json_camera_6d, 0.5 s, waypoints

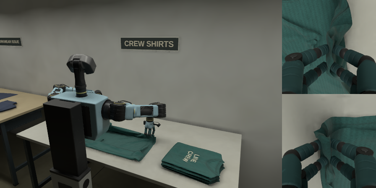R 72 340 1649, 1 96 29, -47 27 -84, 1, tips 18 -11 129, 19 6 127, -19 8 128, -19 -8 128. L -359 215 1772, 1 96 29, 60 -24 77, 0, tips 18 11 128, 19 -6 127, -19 -8 128, -19 8 128. Base. Camera 865, -2 -95 -30
{"right": {"position": [0.072, 0.340, 1.649], "rotation": [0.882, 0.127, -0.454, -0.472, 0.267, -0.841], "gripper": 0.001, "thumb": [0.018, -0.011, 0.129], "index": [0.019, 0.006, 0.127], "middle": [-0.019, 0.008, 0.128], "ring": [-0.019, -0.008, 0.128]}, "left": {"position": [-0.359, 0.215, 1.772], "rotation": [-0.803, -0.167, 0.572, 0.596, -0.240, 0.767], "gripper": 0.000, "thumb": [0.018, 0.011, 0.128], "index": [0.019, -0.006, 0.127], "middle": [-0.019, -0.008, 0.128], "ring": [-0.019, 0.008, 0.128]}, "base": [0.000, 0.000, 0.000]}

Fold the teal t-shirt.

{"right": {"position": [0.075, 0.338, 1.657], "rotation": [0.882, 0.127, -0.454, -0.471, 0.271, -0.839], "gripper": 0.000, "thumb": [0.018, 0.010, 0.117], "index": [0.019, -0.022, 0.108], "middle": [-0.019, -0.021, 0.108], "ring": [-0.019, 0.021, 0.108]}, "left": {"position": [-0.359, 0.215, 1.772], "rotation": [-0.804, -0.167, 0.571, 0.595, -0.240, 0.767], "gripper": 0.000, "thumb": [0.018, -0.008, 0.118], "index": [0.019, 0.020, 0.109], "middle": [-0.019, 0.022, 0.108], "ring": [-0.019, -0.022, 0.108]}, "base": [-0.007, 0.000, 0.001]}
